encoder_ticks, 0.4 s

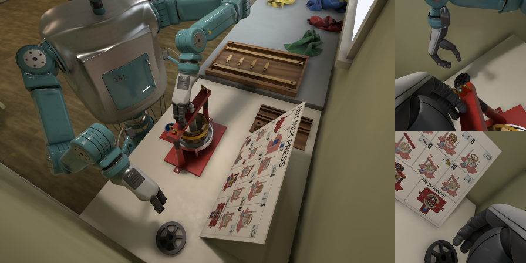R joints 53 21 -18 103 28 -98 15, 594 -216 931, 0 0 -100, 98 18 0, 33, tips 15 23 125, 21 71 125, 4 71 125. L joints 112 33 -94 116 81 -56 33, 462 16 992, 0 0 -100, -58 82 0, 31, tips 19 -28 123, 21 -74 125, 4 -74 125. Torso joints 242. Base. Camera 858 -244 1482, -50 39 -78, 67 74 -6
2651,2290,1840,3216,2367,929,2213,33,15,23,125,21,71,125,4,71,125,3325,2429,979,3367,2966,1414,2428,31,19,-28,123,21,-74,125,4,-74,125,242,0,0,2048

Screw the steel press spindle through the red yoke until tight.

2652,2290,1840,3216,2367,929,2213,33,15,22,125,21,71,125,4,71,125,3325,2472,979,3419,2952,1409,2445,42,16,-18,124,21,-74,125,4,-74,125,242,0,0,2048
